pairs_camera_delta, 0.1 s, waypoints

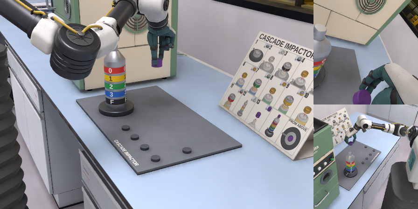R -1 -141 1265, 0 92 39, 20 -38 90, 25, tips 15 26 124, 24 66 125, 6 67 125, -10 42 56, -22 42 51. Base. Camera 581, 0 -92 -39

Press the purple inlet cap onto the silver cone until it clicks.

position x=-64 y=-72 z=+26 rotation rx=+0.3 ry=+0.0 rz=+0.4 grip=-14 thumb thumb_x=+4 thumb_y=+36 thumb_z=-14 index index_x=-3 index_y=-20 index_z=-7 middle middle_x=-1 middle_y=-18 middle_z=-8 ring ring_x=+0 ring_y=+0 ring_z=+0 little little_x=+1 little_y=-1 little_z=+1 | base forward=+0 left=+0 turn_left=+0.0
